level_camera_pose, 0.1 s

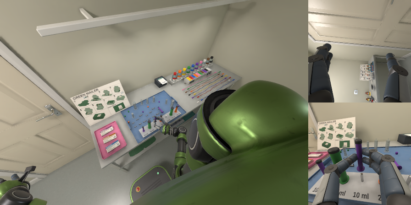R 15 785 433, -67 0 74, 74 1 67, 7, tips 0 -12 144, 12 12 146, -12 12 146. L -642 511 25, -92 0 39, 0 100 0, 126, tips 0 75 145, 12 -74 147, -12 -74 147. Base. Head -33 52. Camera 899, 0 78 62, 100 0 0
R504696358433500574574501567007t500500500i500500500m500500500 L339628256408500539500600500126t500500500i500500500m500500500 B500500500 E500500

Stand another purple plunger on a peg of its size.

R504697358433500574574499567000t500516493i500484493m500485494
